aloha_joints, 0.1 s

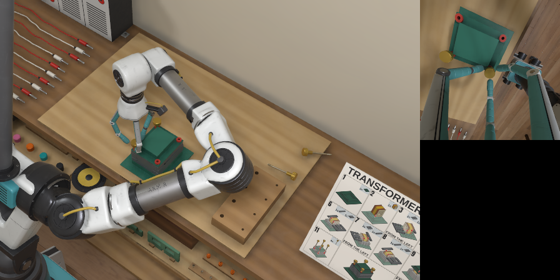R joints 139 45 -103 120 -64 89 79, 421 -106 922, 0 0 -100, -99 12 0, 33, tips 0 -23 199, 20 11 199, -19 12 199. Torso joints 165. Base. Camera -334 -824 2343, 51 31 -80, 60 -80 6
[2.425, 0.785, -1.792, 2.098, -1.112, 1.553, 1.376, 0.19, 0.000, -0.023, 0.199, 0.020, 0.011, 0.199, -0.019, 0.012, 0.199, 0.165, 0.000, 0.000, 0.000]

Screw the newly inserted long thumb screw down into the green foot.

[2.366, 0.789, -1.720, 2.095, -1.134, 1.594, 0.804, 0.21, 0.000, -0.025, 0.200, 0.022, 0.012, 0.199, -0.021, 0.012, 0.199, 0.164, 0.000, 0.000, 0.000]
